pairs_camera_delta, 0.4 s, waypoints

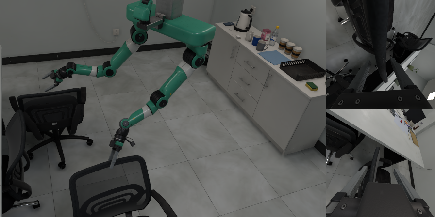R -783 -164 1979, -83 37 41, -28 -92 27, 80. L -290 313 1626, -32 93 -17, 40 -3 -92, 60. Camera 2063, 10 -79 -61

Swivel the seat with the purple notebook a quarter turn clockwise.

R: position x=+0 y=+0 z=+0 | L: position x=+0 y=+1 z=-1 grip=-40
